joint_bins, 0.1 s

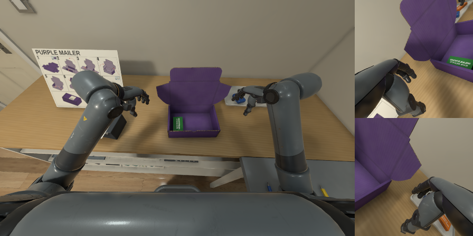R joints 3 30 7 134 38 -96 9, 487 -298 121, 0 4 -100, 97 22 1, 75, tips 17 4 125, 28 97 126, 6 95 125, -17 98 121. L joints 10 38 -15 144 35 -95 23, 460 165 138, 3 0 -100, -92 40 -3, 62, tips 17 -8 124, 27 -86 125, 6 -86 125, -16 -87 121. Torso joints 596. Base. Head 0 55. Camera 122 0 540, 57 0 -82, 0 -100 0

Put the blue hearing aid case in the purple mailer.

141 132 127 108 132 133 120 209 128 116 126 128 132 126 128 131 127 128 128 128 128 128 128 128 128 128 128 165 128 128 128 128 128 128 128 128 128 128 128 128 128 128 128 128 128 128
